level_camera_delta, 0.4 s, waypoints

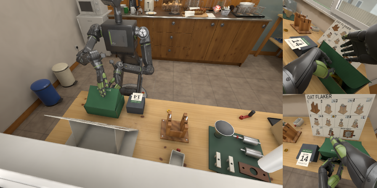R -213 577 672, 64 77 6, -28 31 -91, 29, tips 56 104 74, 27 143 97, 4 153 102, -18 145 97, -39 123 85. L -249 635 675, -64 43 -63, -70 1 72, 7, tips 15 -30 124, 16 -61 124, 7 -44 74, -10 -40 66, -21 -39 60. Base. Camera 756, -1 71 70, 100 2 0

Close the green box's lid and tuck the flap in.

R496527523495489506501t500500500i500499501m500500501r500500500l498499501 L503514509500500500503t500500500i499494502m499500500r500500500l500500500 B500500500
